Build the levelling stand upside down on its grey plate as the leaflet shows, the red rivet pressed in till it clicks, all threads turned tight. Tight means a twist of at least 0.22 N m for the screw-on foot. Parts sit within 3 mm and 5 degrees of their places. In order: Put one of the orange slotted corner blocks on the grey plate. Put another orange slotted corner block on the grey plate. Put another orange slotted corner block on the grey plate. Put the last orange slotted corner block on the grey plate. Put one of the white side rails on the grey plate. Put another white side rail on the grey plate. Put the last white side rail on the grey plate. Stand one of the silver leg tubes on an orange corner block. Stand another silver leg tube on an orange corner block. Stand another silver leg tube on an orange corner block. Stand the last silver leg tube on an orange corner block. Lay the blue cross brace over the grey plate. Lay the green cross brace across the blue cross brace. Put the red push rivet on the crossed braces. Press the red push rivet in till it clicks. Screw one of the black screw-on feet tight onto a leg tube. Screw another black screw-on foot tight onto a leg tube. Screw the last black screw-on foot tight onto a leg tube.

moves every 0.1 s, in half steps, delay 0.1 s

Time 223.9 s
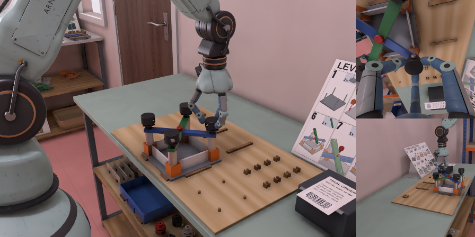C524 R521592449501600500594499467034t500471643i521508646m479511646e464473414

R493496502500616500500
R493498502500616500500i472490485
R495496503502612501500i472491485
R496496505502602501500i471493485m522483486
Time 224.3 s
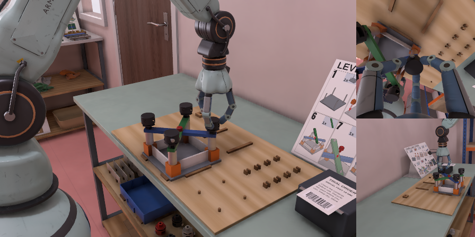C524 R521592448501600500536500407034t500470643i522505645m482514645e464473414

R496498505500584500500i470496485m520480486
R496496505500572500500i469502486m518477486
R496496505500558500500i469504486m517475485
R496496505500534500500i469505486m516473485
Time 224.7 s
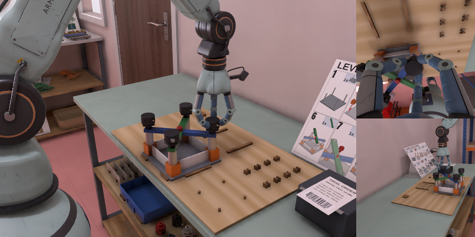C524 R521592448500600500477500403034t500471643i522500645m484517645e464473414

Rt500505498i469505486
Ri469506486m515472485
Rm515471484
Ri470506487m515471484
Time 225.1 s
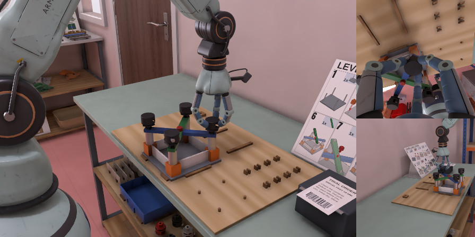C524 R521592448500600500469500405033t500470643i520502645m483516645e464473414

Ri470506487m515471484
Rt500504499i481498492m511480491
Rt500502500i497498499m503496499
R497492507t500499500i503498500m500502500
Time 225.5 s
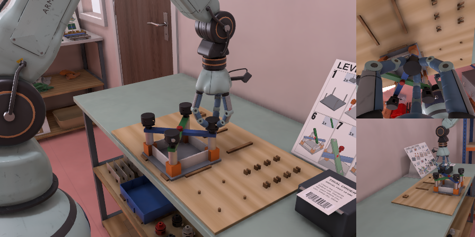C524 R521592447500600500469500405033t500469644i519505645m482514645e464473414

R497482507t500497500i504500500m497503500
R499468507t500493500i507503499m492504499
R502446504t500485502i519515500m479509500
R503428503t500489502i517517501m481506501
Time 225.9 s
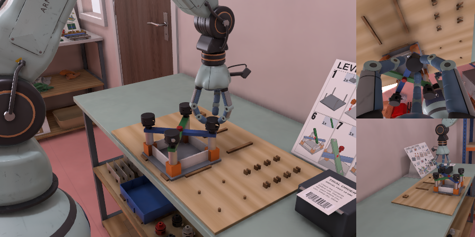C524 R520587449500600500469500405044t500464644i525506645m478518645e461471412

R506418502t500494502i512514501m486504501
R507424503i503507500
R506442505m498500500
R505464504
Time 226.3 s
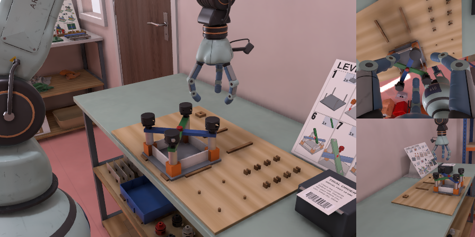C524 R521572449501600501468501405074t500455646i539521646m462523647e456468409

R503482503
hold
hold
hold
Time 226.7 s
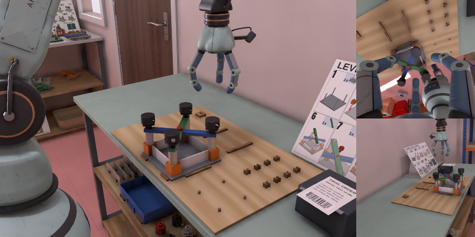C524 R522567450500600500468500405074t500455646i539522646m461523647e455467408

hold
hold
hold
hold
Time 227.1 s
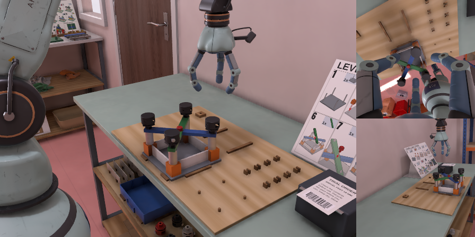C524 R522567450500600500468500405074t500455646i539522646m461523647e455467408

hold
hold
hold
hold
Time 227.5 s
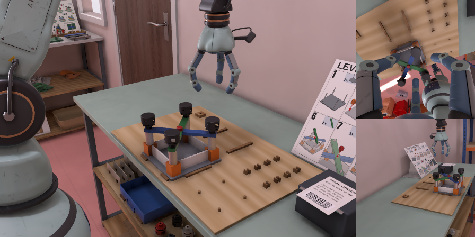C524 R522567450500600500468500405074t500455646i539522646m461523647e455467408

done
